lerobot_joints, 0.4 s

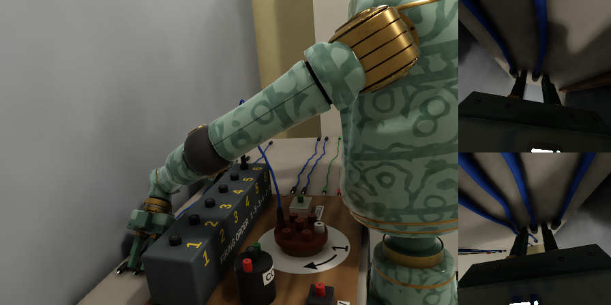R joints 68 0 -85 26 62 -103 -29, 603 -263 816, 12 -70 -70, 99 17 0, 27. L joints 70 13 -95 46 80 -115 -9, 564 296 816, 3 71 -71, -100 3 0, 30. Torso joints 351. Base. Camera 10 812 1266, 45 -84 -29, -89 -43 -14
{"right_j1.pos": 67.7, "right_j2.pos": 0.2, "right_j3.pos": -85.1, "right_j4.pos": 25.6, "right_j5.pos": 62.3, "right_j6.pos": -103.3, "right_j7.pos": -28.5, "right_grip.pos": 25, "left_j1.pos": 69.8, "left_j2.pos": 12.8, "left_j3.pos": -94.7, "left_j4.pos": 46.2, "left_j5.pos": 80.4, "left_j6.pos": -115.3, "left_j7.pos": -9.4, "left_grip.pos": 27, "t1.pos": 351.4, "forward.pos": 0.0, "left.pos": 0.0, "turn_left.pos": 0.0}

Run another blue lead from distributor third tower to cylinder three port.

{"right_j1.pos": 67.7, "right_j2.pos": 0.5, "right_j3.pos": -84.9, "right_j4.pos": 26.0, "right_j5.pos": 62.6, "right_j6.pos": -103.2, "right_j7.pos": -28.7, "right_grip.pos": 0, "left_j1.pos": 69.8, "left_j2.pos": 13.0, "left_j3.pos": -94.6, "left_j4.pos": 46.4, "left_j5.pos": 80.4, "left_j6.pos": -114.9, "left_j7.pos": -9.6, "left_grip.pos": 0, "t1.pos": 350.7, "forward.pos": 0.1, "left.pos": 0.2, "turn_left.pos": 0.0}
